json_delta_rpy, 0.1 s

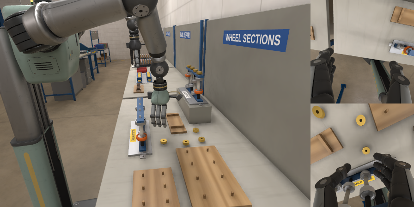R 483 -133 111, 0 0 -100, -45 -89 0, 53, tips 0 -36 145, 23 35 146, 0 35 146, -23 34 146. L 424 332 301, 1 0 -100, 0 -100 0, 126, tips 0 76 145, 23 -74 147, 0 -74 147, -23 -74 147. Base. Camera 332 -915 488, 15 93 -35, 98 -17 -5

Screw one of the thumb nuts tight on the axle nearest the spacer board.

{"right": {"position": {"x": 0.9, "y": -4.4, "z": -13.6}, "rotation": {"roll": 0.0, "pitch": -0.1, "yaw": 3.2}, "grip": 0.43}}
